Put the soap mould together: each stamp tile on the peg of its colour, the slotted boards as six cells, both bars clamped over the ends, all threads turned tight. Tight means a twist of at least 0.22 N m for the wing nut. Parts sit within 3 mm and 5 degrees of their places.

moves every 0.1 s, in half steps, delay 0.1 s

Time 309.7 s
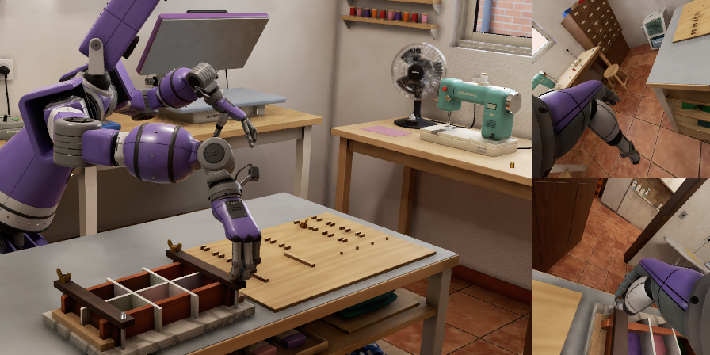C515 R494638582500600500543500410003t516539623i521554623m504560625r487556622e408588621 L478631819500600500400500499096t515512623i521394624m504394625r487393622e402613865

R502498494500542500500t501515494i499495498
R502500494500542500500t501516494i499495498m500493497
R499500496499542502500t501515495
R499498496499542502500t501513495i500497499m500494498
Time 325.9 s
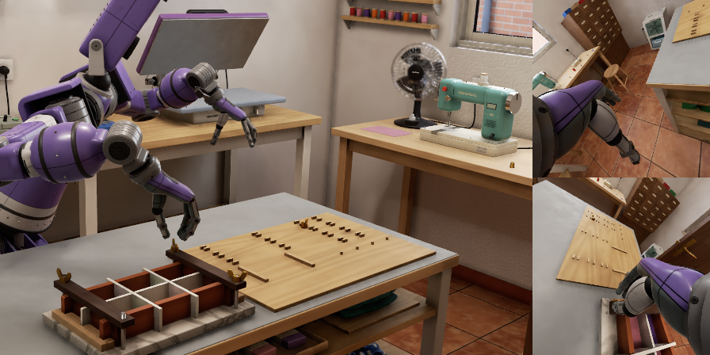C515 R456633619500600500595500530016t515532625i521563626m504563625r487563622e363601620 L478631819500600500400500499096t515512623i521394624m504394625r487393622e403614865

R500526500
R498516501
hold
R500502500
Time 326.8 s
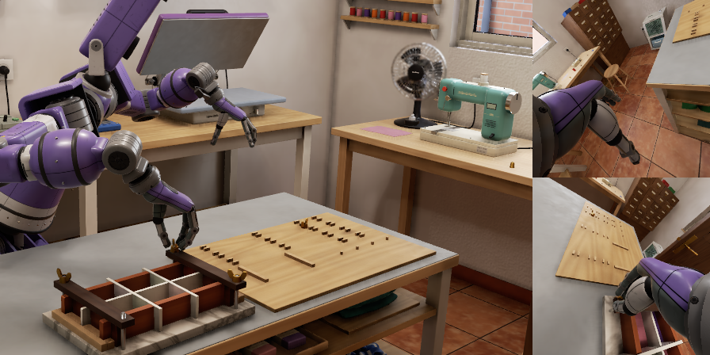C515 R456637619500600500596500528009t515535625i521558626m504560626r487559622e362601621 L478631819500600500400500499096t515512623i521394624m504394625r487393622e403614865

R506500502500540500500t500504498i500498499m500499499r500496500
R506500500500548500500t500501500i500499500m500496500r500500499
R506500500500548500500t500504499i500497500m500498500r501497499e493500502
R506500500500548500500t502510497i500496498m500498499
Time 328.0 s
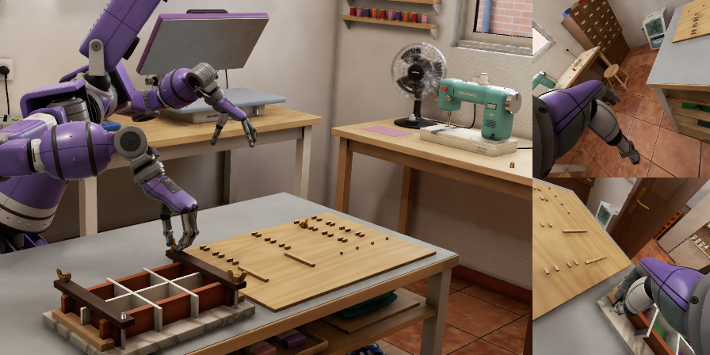C515 R459637619500600500594500465009t511532625i521552624m504560626r488562623e362599621 L478631819500600500400500499096t515512623i521394624m504394625r487393622e403614865

hold
Rt504512497
R501500498500496500500t502506499m500498500r500498499
R500500500500488500500t500499500m500499500r500500501
R498500499500480500500i500501500m500501500r500501500
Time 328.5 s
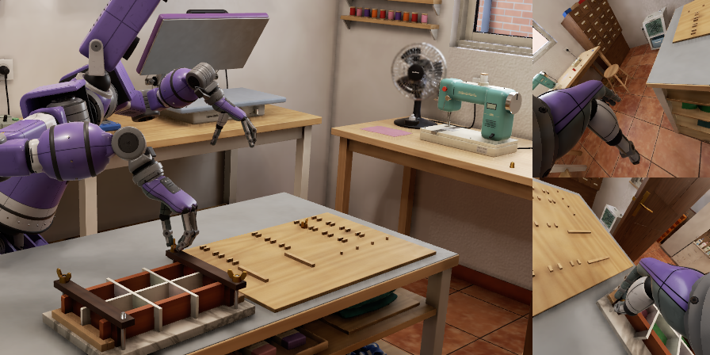C515 R459637619500600500595500468009t511532625i521552624m504560626r488563622e361599621 L478631819500600500400500499096t515512623i521394624m504394625r487393622e403614865

R498500501500474500500t500498500i500502500m500502500r500502500
R496496501500472500500t500498500i500503500m500503500r500503500e493506502
R496484501500478500500t500497500i500506501m500504500r500504500
R498476501501486498500t502494499i500512501m500508500r500507499
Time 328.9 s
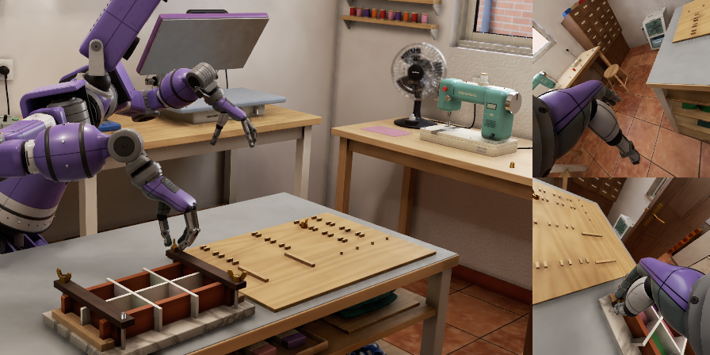C515 R458637619500600500599500485014t511529625i521554624m504562626r488565623e360599621 L478631819500600500400500499096t515512623i521394624m504394625r487393622e403614865

R500474500t503496499i500511501m500505500r500504499
R500480500t503498499r500501499
R500490500r500498500
Ri500501500
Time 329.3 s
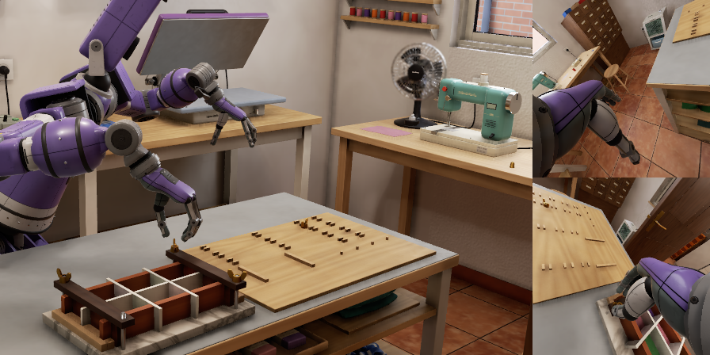C515 R458632619500600500599500489027t514526624i521566625m504568626r488569622e361599621 L478631819500600500400500499096t515512623i521394624m504394625r487393622e403614865

R500500500499500502500i500501500
hold
hold
R500498500500492500500t500505500i500496500m500495500r500496500
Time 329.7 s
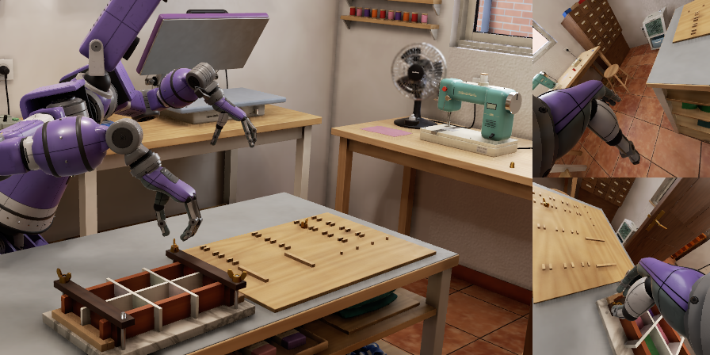C515 R458632619500600500599500489027t515526624i521567625m504568626r488568622e361599621 L478631819500600500400500499096t515512623i521394624m504394625r487393622e403614865

R498498499500480500500
R496498499501468498500t500501500i501500500m500499500
R496498499501462498500t501505499i500497499m500498499e506512500
R496498499500468500500t500501500i500499500m500499500
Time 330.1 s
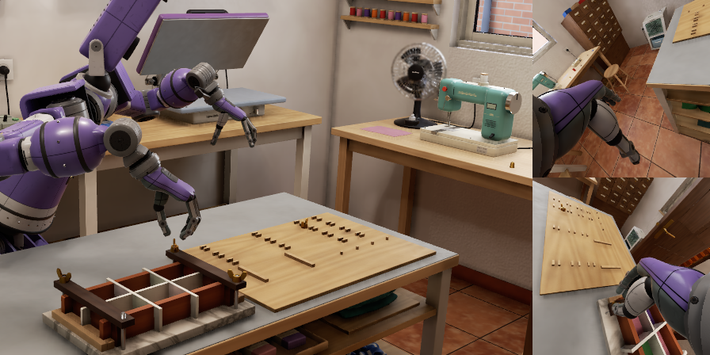C515 R457632619500600500600500505020t515529624i521565625m504564626r488564622e361599621 L478631819500600500400500499096t515512623i521394624m504394625r487393622e403614865

R498498499500476500500t501503499i500498499m500498499
Rt501506498i500496499m500497499
Rt501509498i500494499m500496499
Ri500496499m500498499
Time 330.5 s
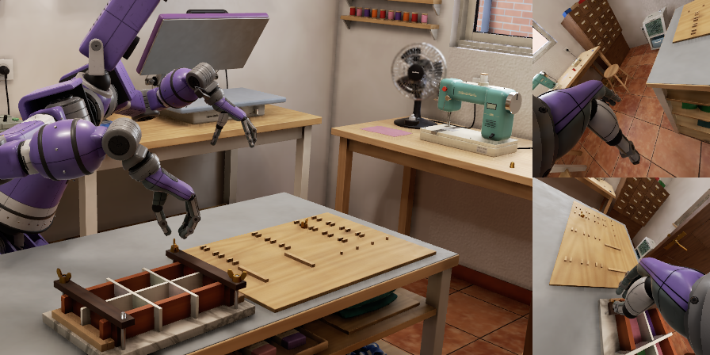C515 R457631619500600500598500520011t516535623i521561624m504561624r488564622e362600621 L478631819500600500400500499096t515512623i521394624m504394625r487393622e402614865

Rt500503500i500498500m500499500
R500502500t499492502i500505501m500503501
R500514500502496501500i500505502
R498526499
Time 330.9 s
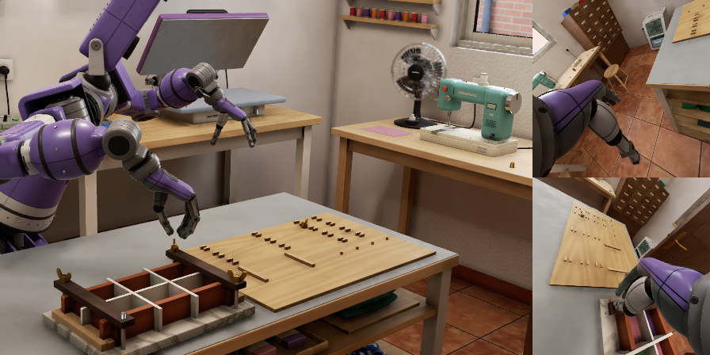C515 R457632619500600500598500520010t516536623i521560624m504561625r488564622e362600621 L478631819500600500400500499096t515512623i521394624m504394625r487393622e402614865

R498530499499496502500
R500524500
R500516500500500500500
R500506500
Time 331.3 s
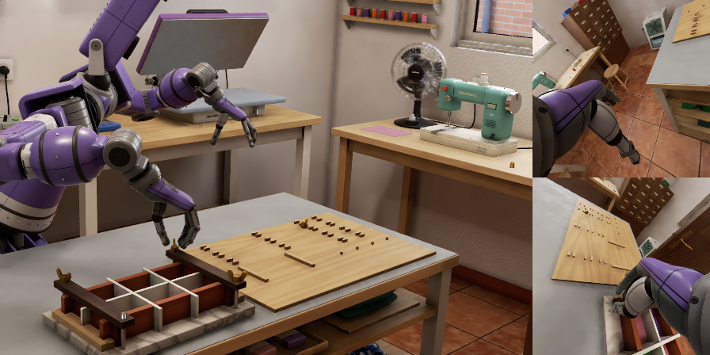C515 R457637619499600500598501522016t515531624i521563626m504563625r488564622e362600621 L478631819500600500400500499096t515512623i521394624m504394625r487393622e402614865

hold
hold
R502500501500504500500t500504500i500494500m500495500r500495500
R502500501500510500500
R504500501500524500500m500495500r500494500
